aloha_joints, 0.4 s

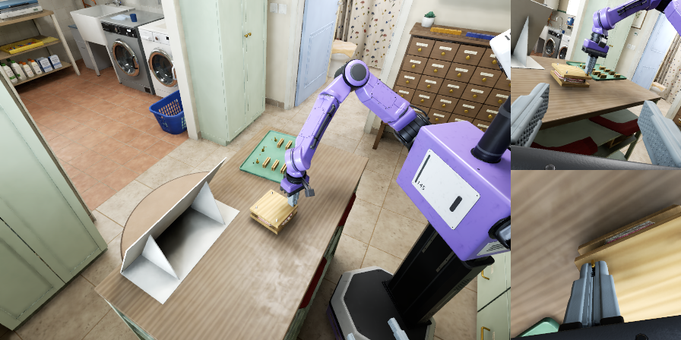R joints 133 29 30 104 -38 -62 124, 500 -207 75, 0 0 -100, 91 41 0, 2. L joints 118 72 29 91 50 -95 90, 467 285 162, 8 -100 6, -99 -7 13, 94. Torso joints 777. Base. Camera 771 449 868, -14 -73 -67, -98 20 -1
[2.052, 1.257, 0.498, 1.586, 0.875, -1.655, 1.565, 1.00, 2.322, 0.509, 0.516, 1.814, -0.661, -1.083, 2.173, 0.02, 0.777, 0.000, 0.000, 0.000]

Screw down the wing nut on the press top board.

[2.048, 1.254, 0.499, 1.582, 0.878, -1.658, 1.563, 1.00, 2.419, 0.304, 0.329, 1.812, -0.409, -0.914, 2.809, 0.18, 0.777, 0.000, 0.000, 0.000]
